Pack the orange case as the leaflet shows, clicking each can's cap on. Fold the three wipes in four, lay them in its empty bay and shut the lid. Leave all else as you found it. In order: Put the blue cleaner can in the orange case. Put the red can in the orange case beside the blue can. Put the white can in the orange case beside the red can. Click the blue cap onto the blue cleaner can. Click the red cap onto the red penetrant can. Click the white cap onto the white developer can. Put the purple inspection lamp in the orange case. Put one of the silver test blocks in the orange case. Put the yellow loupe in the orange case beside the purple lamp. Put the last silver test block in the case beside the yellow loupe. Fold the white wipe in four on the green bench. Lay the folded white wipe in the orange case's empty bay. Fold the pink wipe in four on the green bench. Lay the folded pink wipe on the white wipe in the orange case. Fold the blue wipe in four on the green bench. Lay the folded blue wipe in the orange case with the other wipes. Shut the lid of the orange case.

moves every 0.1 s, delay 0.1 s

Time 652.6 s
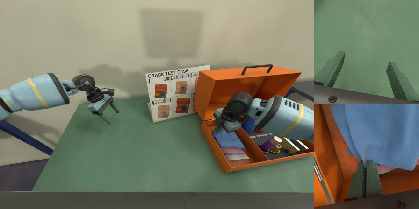C544 R585629325500600500519500402002e631564266 L444612339536593490474500404070e379549282 E500544

R502504506500503500500
R502504505500503500500
R502504505500503500500
R501505505
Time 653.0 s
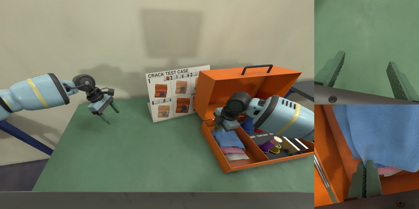C544 R586630327500600500515500401002e630565267 L444612339536593490474500404070e379549282 E500544

R500506504500501501500
R499506503
R499505503
R499503502
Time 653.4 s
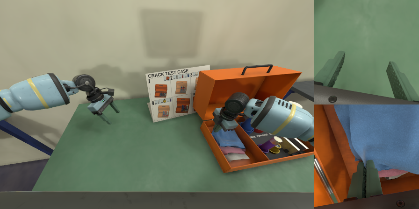C544 R586633329499600500514500401002e629566268 L444612339536593490474500404070e379549282 E500544

hold
R500501500
hold
hold
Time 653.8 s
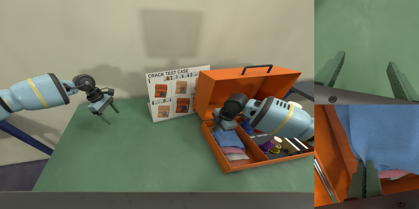C544 R586633329499600500514500401002e629566268 L444612339536593490474500404070e379549282 E500544

hold
R500501501504500500500
R500502501508500500500
R500503501509500501500
R500503501508500502507
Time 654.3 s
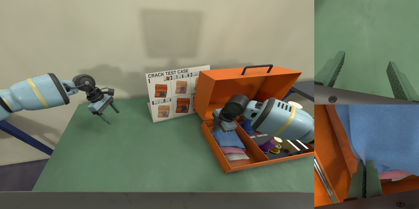C544 R586634329500600507514507401002e631567265 L444612338536593490474500404070e379549282 E500544

R499502502505500502500
R499501503502500500506
R499500504
R499500504
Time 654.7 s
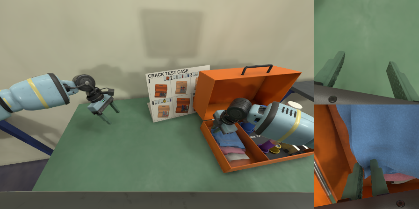C544 R585635330499599513514514402014e632567264 L444612339536593490474500404070e379549282 E500544

R500500504e499497502
R500500503
R499499503
R499499503
